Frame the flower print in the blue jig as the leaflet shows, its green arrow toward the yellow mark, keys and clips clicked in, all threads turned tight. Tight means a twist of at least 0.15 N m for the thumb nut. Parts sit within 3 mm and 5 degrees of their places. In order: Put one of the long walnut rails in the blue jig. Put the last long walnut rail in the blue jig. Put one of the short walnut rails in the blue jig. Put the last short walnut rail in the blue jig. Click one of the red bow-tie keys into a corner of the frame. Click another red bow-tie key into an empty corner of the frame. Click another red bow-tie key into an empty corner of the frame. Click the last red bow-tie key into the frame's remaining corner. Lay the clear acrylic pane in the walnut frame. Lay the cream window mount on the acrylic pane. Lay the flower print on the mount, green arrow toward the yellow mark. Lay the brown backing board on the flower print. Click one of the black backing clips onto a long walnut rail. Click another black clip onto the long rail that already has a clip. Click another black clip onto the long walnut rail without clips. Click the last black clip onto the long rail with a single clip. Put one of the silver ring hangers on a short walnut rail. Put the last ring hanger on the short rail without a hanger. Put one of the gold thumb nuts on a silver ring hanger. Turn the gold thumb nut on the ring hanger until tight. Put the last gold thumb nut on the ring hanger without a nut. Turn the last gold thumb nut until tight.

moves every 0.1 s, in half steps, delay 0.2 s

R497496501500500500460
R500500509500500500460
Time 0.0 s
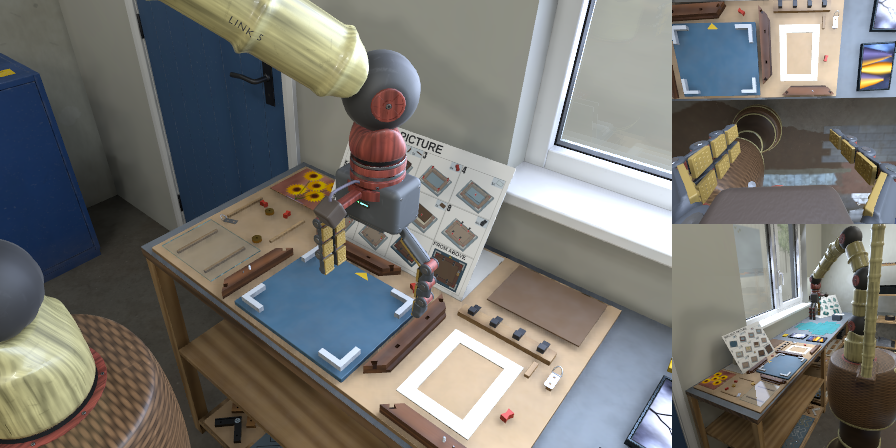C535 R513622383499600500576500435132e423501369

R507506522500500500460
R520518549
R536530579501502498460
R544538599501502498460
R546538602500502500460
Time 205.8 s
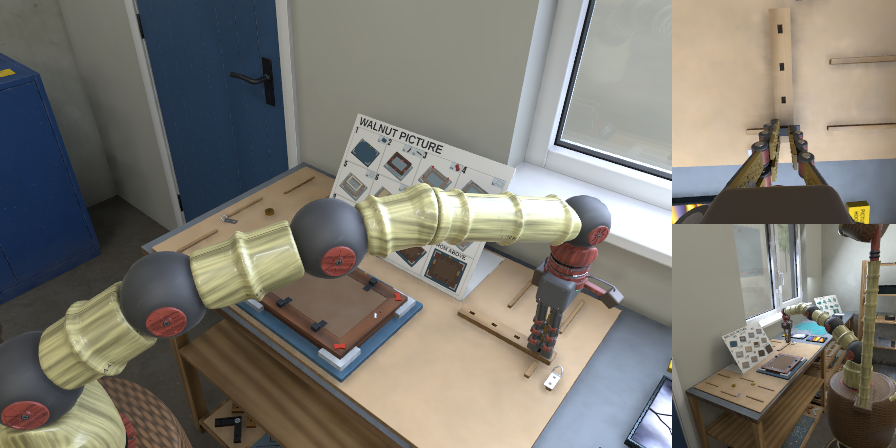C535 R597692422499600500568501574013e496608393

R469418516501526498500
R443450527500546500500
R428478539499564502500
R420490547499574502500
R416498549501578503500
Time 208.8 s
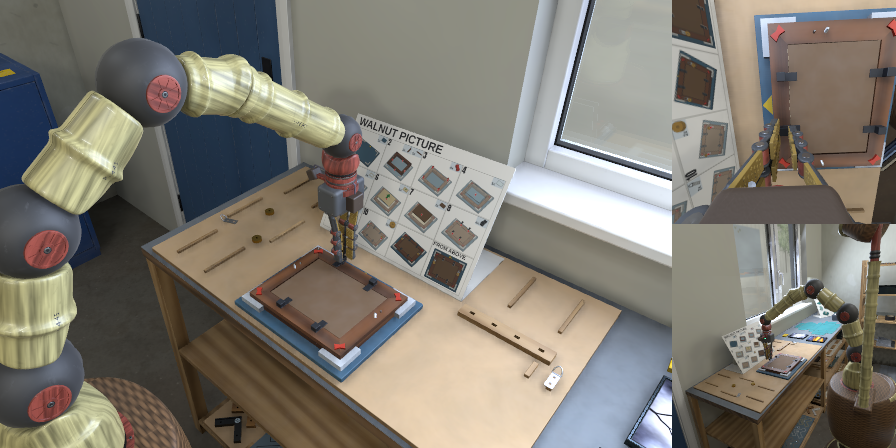C535 R502682478500600500433500426013e439560411

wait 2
R501498498
R504498497
hold
R502496496
hold
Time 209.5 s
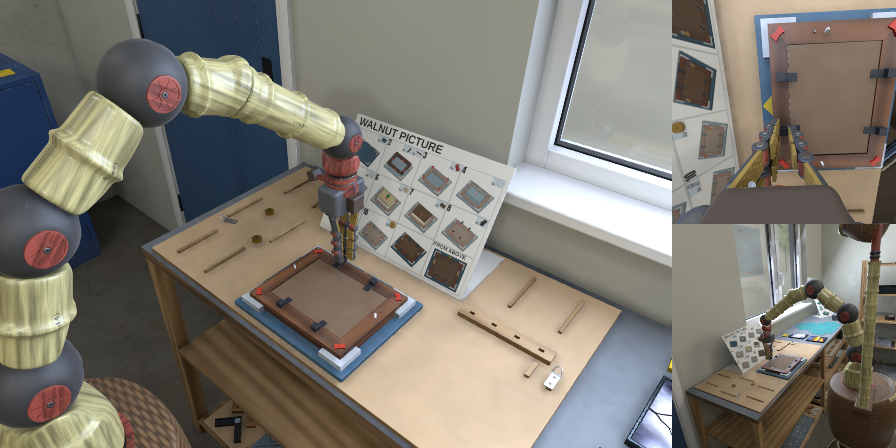C535 R502682478500600500433500426013e439560411

hold
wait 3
R493502505499500502500
R485506512
R486506515
R491504509
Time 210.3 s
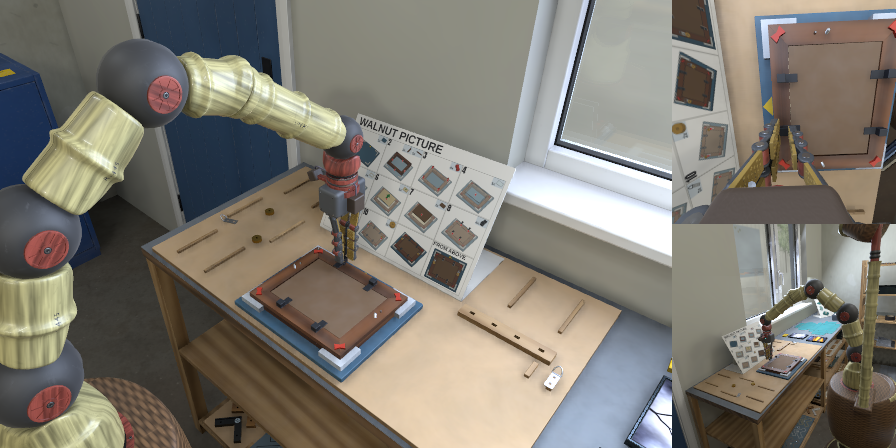C535 R502682478499600500433499426013e439560412

R495504502
R496506498
R499508497
R501508498
R501504498
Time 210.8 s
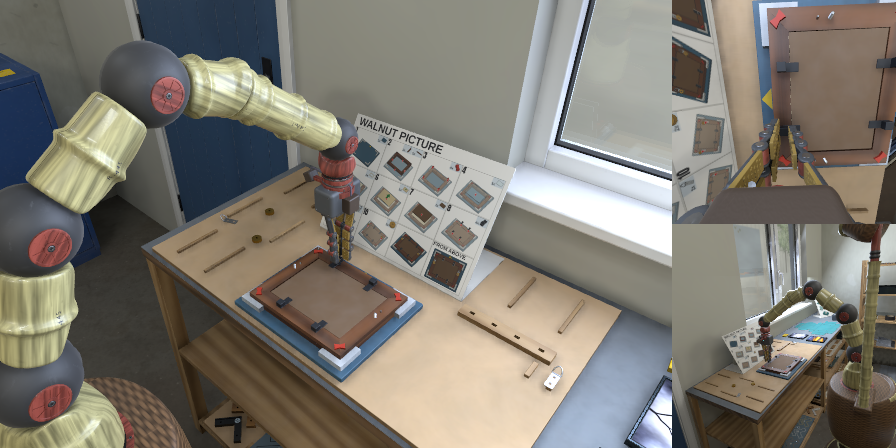C535 R500685480499600499433499426013e439561414

hold
hold
R499514497
R499528497
R499538497
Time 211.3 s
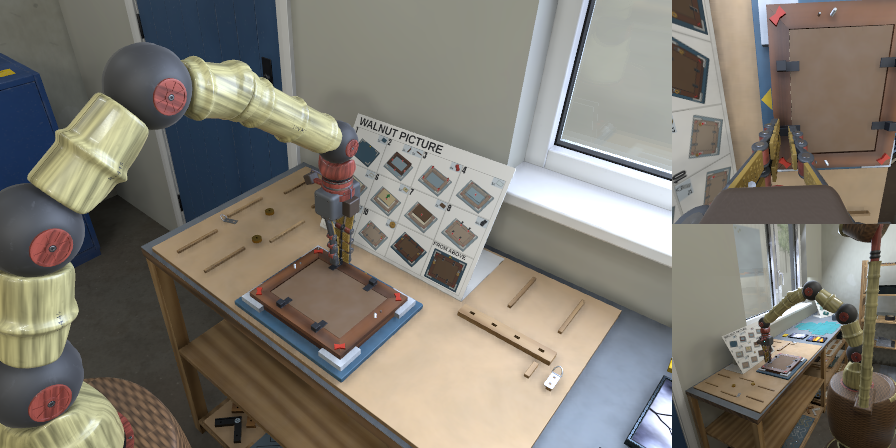C535 R500686481499600499433499426013e440562414

R499546497
R499544497
hold
hold
R501512498
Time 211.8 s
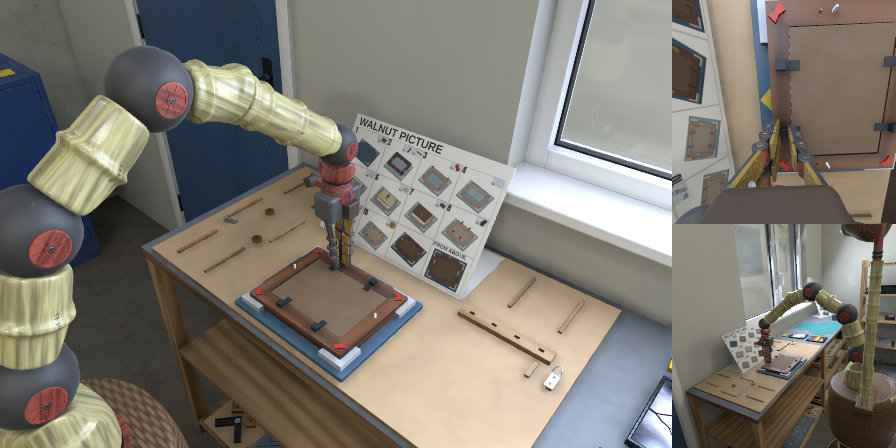C535 R500688480499600499433499426013e441564415

R501492498500500500513
R499488497
hold
R499488497
hold
